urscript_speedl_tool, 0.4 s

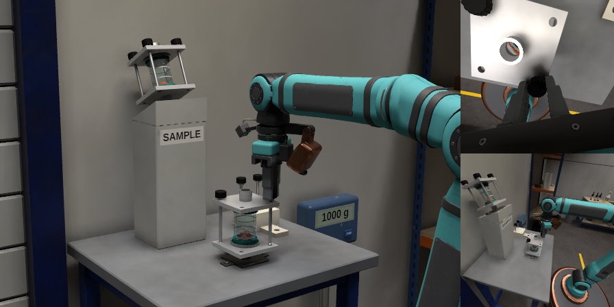R 93 367 1417, 0 100 0, 46 0 89, 25. Camera 529, 0 19 98, 100 -1 0

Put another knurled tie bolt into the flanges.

speedl(in_tool([0.000, 0.000, 0.000, 0.00, -0.01, -0.40]), a=5)
rq_move(163)
